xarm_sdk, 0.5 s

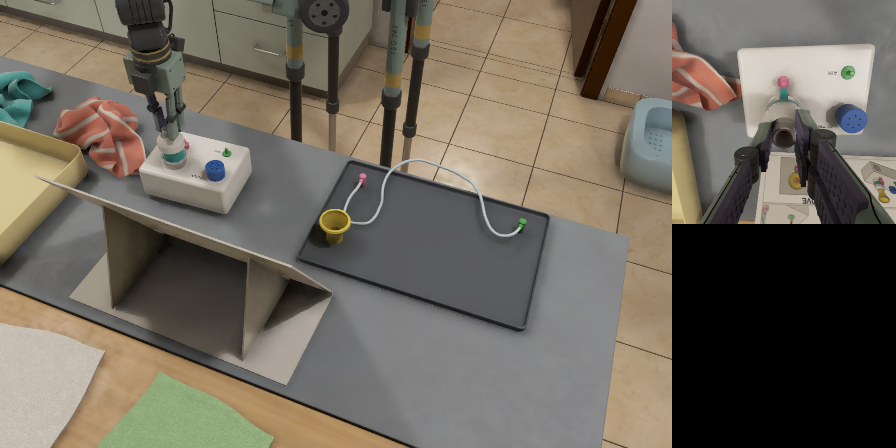R 700 -91 165, 0 0 -100, -7 100 0, 21. Camera 1402 551 938, -60 -26 -76, -41 91 2
arm.set_servo_cartesian([700.2, -91.4, 165.2, -179.8, 0.2, -175.9])
arm.set_gripper_position(145)

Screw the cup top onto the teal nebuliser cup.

arm.set_servo_cartesian([699.9, -91.4, 160.0, -179.9, 0.2, -175.9])
arm.set_gripper_position(0)
